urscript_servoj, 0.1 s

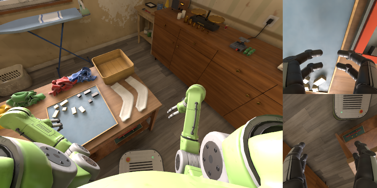R joints 17 -39 64 89 65 -154 -43, 359 -284 71, 0 0 -100, 0 100 0, 126, tips 18 -74 147, 18 74 147, -18 74 147, -18 -74 147. L joints 55 -1 29 88 117 152 11, 314 534 48, 2 3 -100, -63 78 1, 33, tips 18 25 131, 18 -25 130, -18 -25 130, -18 25 131. Torso joints 688. Base. Camera 102 -4 742, 55 -4 -84, -8 -100 0
servoj([0.3043, -0.6734, 1.1181, 1.5610, 1.1319, -2.6811, -0.7432]) # right
rq_move(0) # right
set_thumb([0.018, -0.074, 0.147]) # right
set_index([0.018, 0.074, 0.147]) # right
set_middle([-0.018, 0.074, 0.147]) # right
set_ring([-0.018, -0.074, 0.147]) # right
servoj([0.9640, -0.0105, 0.5046, 1.5398, 2.0395, 2.6446, 0.1871]) # left
rq_move(187) # left
set_thumb([0.018, 0.025, 0.131]) # left
set_index([0.018, -0.025, 0.130]) # left
set_middle([-0.018, -0.025, 0.130]) # left
set_ring([-0.018, 0.025, 0.131]) # left
set_torso([0.688])
set_base([0.000, 0.000, 0.0000])

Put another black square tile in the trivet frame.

servoj([0.8503, 0.1000, 0.4068, 1.5190, 2.0974, 2.5805, 0.4075]) # left
set_index([0.018, -0.024, 0.130]) # left
set_ring([-0.018, 0.024, 0.131]) # left
set_base([0.000, 0.000, -0.0003])
